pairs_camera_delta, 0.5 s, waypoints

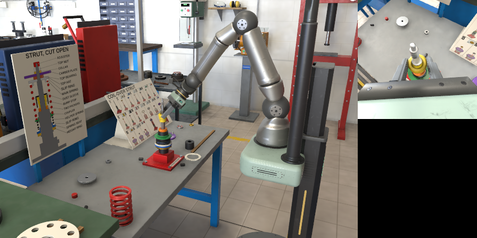R -77 -22 1563, -68 73 8, -25 -33 91, 41. Base. Camera 1483, -1 -94 -34

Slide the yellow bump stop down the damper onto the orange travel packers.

position x=+0 y=+35 z=+13 rotation rx=+0.1 ry=+0.0 rz=+0.1 grip=-40 | base forward=+0 left=+0 turn_left=+0.0
